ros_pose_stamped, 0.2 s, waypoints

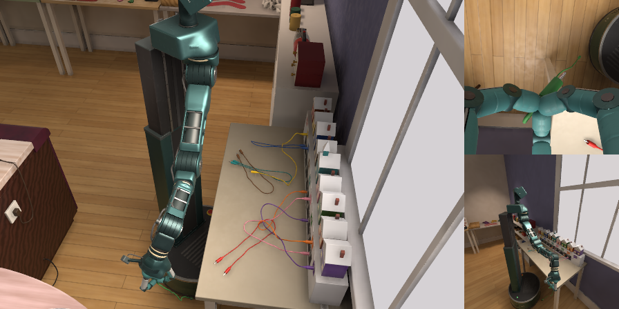R 357 -534 163, -10 -4 -99, -13 99 -3, 1, tips 0 -10 137, 5 3 135, -9 5 137. Base. Camera 939 -867 1309, -47 57 -67, 77 64 2
pose: {position: {x: 0.3573, y: -0.5342, z: 0.1630}, orientation: {x: 0.064, y: -0.996, z: 0.017, w: 0.052}}
gripper: {position: 0.0007}
thumb: {thumb_x: 0.0000, thumb_y: -0.0101, thumb_z: 0.1368}
index: {index_x: 0.0046, index_y: 0.0026, index_z: 0.1347}
middle: {middle_x: -0.0091, middle_y: 0.0053, middle_z: 0.1371}
base: {forward: 0.0000, left: 0.0000, turn_left: 0.000}

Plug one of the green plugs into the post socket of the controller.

pose: {position: {x: 0.3746, y: -0.5312, z: 0.1666}, orientation: {x: -0.036, y: -0.998, z: -0.013, w: -0.054}}
gripper: {position: 0.0000}
thumb: {thumb_x: 0.0000, thumb_y: -0.0024, thumb_z: 0.1310}
index: {index_x: -0.0025, index_y: -0.0014, index_z: 0.1294}
middle: {middle_x: 0.0005, middle_y: -0.0005, middle_z: 0.1291}
base: {forward: 0.0001, left: 0.0000, turn_left: -0.001}
